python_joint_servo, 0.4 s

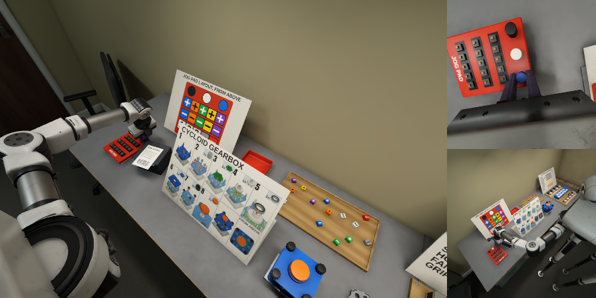R joints -88 95 104 86 105 76 -92, 634 487 40, 0 34 -94, 100 0 0, 20. Torso joints 683. Base. Camera 341 -230 727, 53 42 -74, 64 -77 2
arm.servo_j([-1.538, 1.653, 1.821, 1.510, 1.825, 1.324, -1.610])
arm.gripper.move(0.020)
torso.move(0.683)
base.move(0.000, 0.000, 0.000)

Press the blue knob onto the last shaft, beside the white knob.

arm.servo_j([-1.538, 1.653, 1.819, 1.508, 1.824, 1.325, -1.608])
arm.gripper.move(0.035)
